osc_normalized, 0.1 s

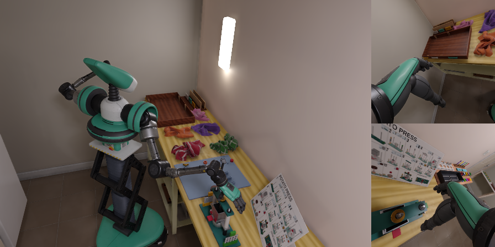R -94 -809 1082, 0 0 -100, 8 -100 0, 96, tips 15 -12 123, 21 106 124, 4 106 125, -13 107 121, -28 105 102. L 394 313 1250, 0 0 -100, -100 0 0, 96, tips 15 12 123, 21 -106 124, 4 -106 125, -13 -107 122, -28 -104 102. Base. Camera -960 -1010 2044, 75 41 -52, 50 -86 4

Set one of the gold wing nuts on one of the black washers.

[0.030, 0.037, 0.111, -0.001, 0.000, 0.036, -0.94, -0.003, 0.053, 0.005, 0.000, -0.043, 0.007, 0.000, -0.026, 0.000, 0.000, -0.033, 0.000, -0.001, -0.016, 0.010, 0.000, 0.000, 0.000, 0.000, 0.000, 0.000, -1.00, 0.000, 0.000, 0.000, 0.000, 0.000, 0.000, 0.000, 0.000, 0.000, 0.000, 0.000, 0.000, 0.000, 0.000, 0.000, 0.000, 0.000, 0.000]
